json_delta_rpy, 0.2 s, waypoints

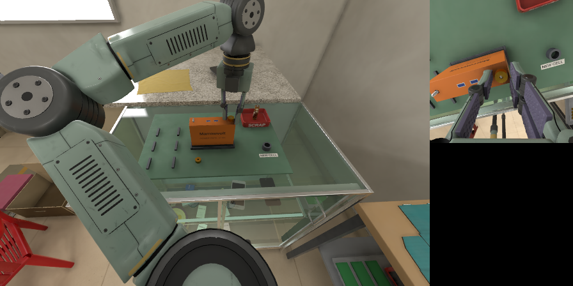R 632 -73 138, 0 0 -100, -30 -96 0, 27. Base. Head -3 47. Camera 236 -4 433, 69 -3 -73, -5 -100 0

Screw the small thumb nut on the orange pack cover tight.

{"arm": {"position": {"x": -0.2, "y": 0.0, "z": 0.0}, "rotation": {"roll": 0.0, "pitch": 0.0, "yaw": 28.3}}, "head": {"pan": 0.0, "tilt": -0.1}}
